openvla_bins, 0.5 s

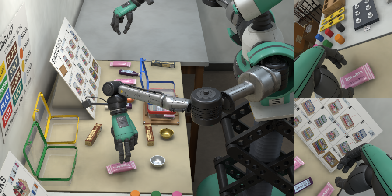R -112 -300 2093, -9 85 51, -94 10 -33, 15, tips 15 32 124, 23 62 125, 6 62 126, -10 41 66, -21 39 60. L -89 188 1585, -1 84 54, -36 -51 78, 51, tips 15 -14 124, 24 -80 126, 7 -80 126, -10 -40 66, -21 -39 59. Base. Camera 1075, 1 -84 -54

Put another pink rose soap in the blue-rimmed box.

128 128 128 128 128 128 38 128 128 128 128 128 128 128 128 128 128 128 128 128 128 128 129 148 138 128 137 136 138 128 128 128 128 128 128 128 128 128 128 128 128 128 128 128 128 128 128
